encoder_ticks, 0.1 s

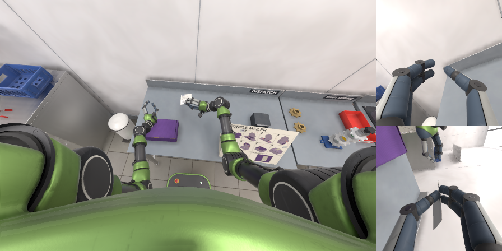R joints -7 14 80 43 -77 -71, 608 47 266, 27 96 -6, 1 6 100, 0, tips 0 -6 145, 12 8 146, -12 7 147. L joints 18 -10 92 73 -40 -26, 604 306 237, 98 19 11, 22 -77 -60, 18, tips 0 18 145, 12 -17 146, -12 -16 146. Torso joints 777. Base. Camera 96 5 962, 44 3 -90, 7 -100 0
1969,2205,2964,2542,1173,1237,0,0,-6,145,12,8,146,-12,7,147,2258,1932,3092,2876,1595,1757,18,0,18,145,12,-17,146,-12,-16,146,777,0,0,2048

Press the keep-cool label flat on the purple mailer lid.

1878,2179,2964,2536,1231,1344,1,0,2,141,12,1,142,-12,1,144,2253,1954,3127,2795,1510,2023,13,0,15,144,12,-14,146,-12,-14,146,777,0,0,2048
